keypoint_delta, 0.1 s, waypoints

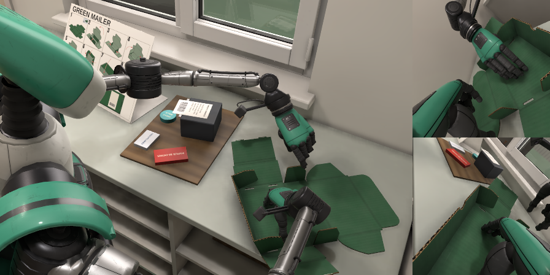R 188 823 611, 1 100 3, -21 -3 98, 96, tips 16 -11 122, 21 104 125, 4 107 125, -13 106 122, -28 104 102. L 258 740 762, 34 94 6, -33 6 94, 41, tips 15 -7 125, 15 -81 125, 6 -44 74, -10 -40 66, -22 -39 60. Base. Camera 1618, 1 66 75, 100 -1 0

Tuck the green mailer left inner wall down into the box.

R500513499496499506500503487t502503501i500502500m500496503r500500500l500500500 L508515501504500493498501509t500494500i500508500m500500500r500499499l501500499 B500500500
